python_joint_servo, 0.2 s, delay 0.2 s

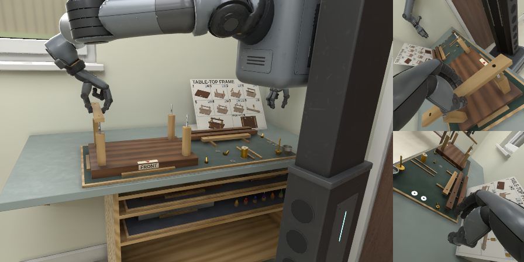R joints 20 95 -44 85 140 -61 -92, 437 -501 162, 0 0 -100, 36 93 0, 44, tips 17 16 124, 26 77 125, 6 77 124, -13 40 67. L joints 45 73 -47 79 119 -88 -96, 530 380 212, 1 2 -100, 28 96 3, 22, tips 17 -26 123, 25 -66 125, 6 -65 125, -14 -43 56. Torso joints 768. Base. Camera -419 670 432, 76 -58 -29, -60 -80 4
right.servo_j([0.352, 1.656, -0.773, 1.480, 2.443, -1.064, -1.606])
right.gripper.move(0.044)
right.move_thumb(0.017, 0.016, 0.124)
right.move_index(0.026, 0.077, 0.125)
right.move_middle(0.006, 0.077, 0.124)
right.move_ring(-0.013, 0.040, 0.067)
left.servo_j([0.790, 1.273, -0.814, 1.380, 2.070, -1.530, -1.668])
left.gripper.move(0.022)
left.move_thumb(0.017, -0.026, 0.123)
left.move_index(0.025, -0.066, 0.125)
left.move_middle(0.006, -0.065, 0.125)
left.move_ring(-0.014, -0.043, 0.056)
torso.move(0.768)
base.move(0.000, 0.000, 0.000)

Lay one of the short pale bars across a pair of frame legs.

right.servo_j([0.352, 1.656, -0.773, 1.479, 2.443, -1.065, -1.606])
right.move_thumb(0.016, 0.017, 0.124)
left.servo_j([0.787, 1.264, -0.818, 1.373, 2.060, -1.527, -1.671])
left.gripper.move(0.007)
left.move_thumb(0.019, -0.049, 0.116)
left.move_index(0.024, -0.055, 0.121)
left.move_middle(0.006, -0.053, 0.120)
left.move_ring(-0.013, -0.043, 0.056)
